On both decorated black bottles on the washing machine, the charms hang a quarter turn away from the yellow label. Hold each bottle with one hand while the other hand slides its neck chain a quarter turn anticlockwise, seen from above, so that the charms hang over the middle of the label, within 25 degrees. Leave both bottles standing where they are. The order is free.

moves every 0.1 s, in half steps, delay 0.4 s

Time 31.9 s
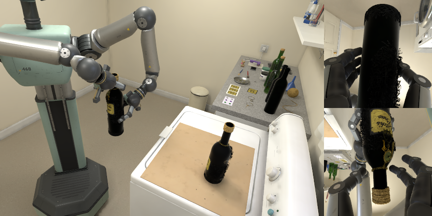C532 R459608456520564574404500526051t500464645i523558647m500533648r477558647e360556423 L459648459434547441567500425067t500545645i523461647m500460647r477464647e486541497

R480450445 Lt500482498
R478442439 Li500511498m500512498r500507499
R479442437 L498496502t500483498
R481452452 L506496501500498500500
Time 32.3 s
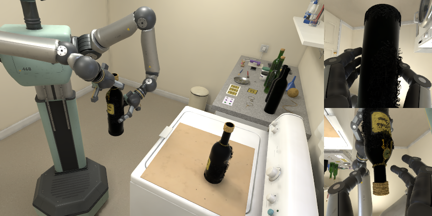C532 R458605452520564574404500526054t500464645i523558647m500535647r477558647e359554423 L459648459434547441567500425067t500545645i523461647m500460647r477464647e486541497

R486466466 L516496500500494500500
R492482485 L528496499500490500500i500510499
R494494497 L540496498500486500500
L555496496500482500500e514508538
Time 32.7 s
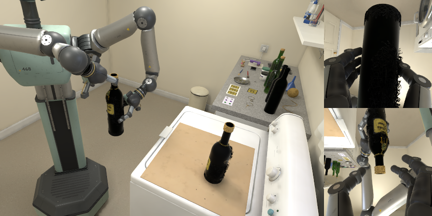C532 R454593438521564574404500527054t500464645i523558647m500536647r477558647e357550423 L459648459434547441567500426067t500545645i523461647m500461647r477464647e486541497

L567496495498478498500
L577496492498474498500
L583496491500472500500
L585494491500472500500
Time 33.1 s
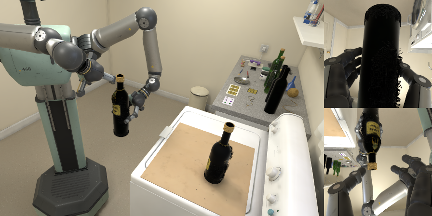C532 R453590435520564574404500526054t500464645i523558647m500536647r477558647e357550424 L469647458441547435574501433067t500545645i523461647m500461647r477464647e488542503

L586494489500472500500
L588496489500470500500
L587496491498470498500
L587494491498470498500
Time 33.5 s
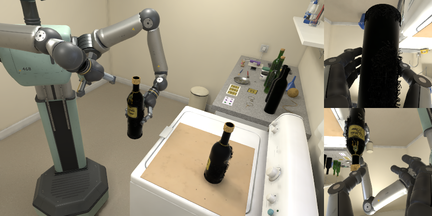C532 R453590435520564574404500526054t500464645i523558647m500536647r477558647e357550424 L485647456453547425585500447067t500545645i523461647m500461647r477464647e491544509

L586494489500470498500
L586494489500472498500
L586494489500472500500
L579494491500474500500
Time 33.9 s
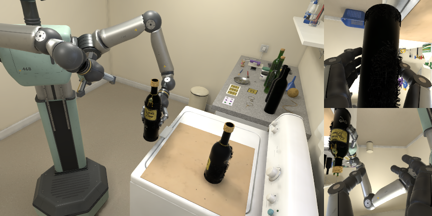C532 R453590435520564574404500526054t500464645i523558647m500536647r477558647e357550424 L506647453470547417594500467067t500545645i523461647m500461647r477464647e493547515

L569496491500476498500e508518519
L557500494500480498500
L545502495498484498500
L530506497500488498500
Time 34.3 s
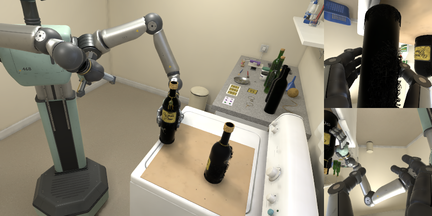C532 R453590435520564574404500526054t500464645i523558647m500536647r477558647e357550424 L526647450488547412599501487067t500545645i523461647m500461647r477464647e494550519

L518512500500492500500
L506514501500496500500
L500516502
L496512502
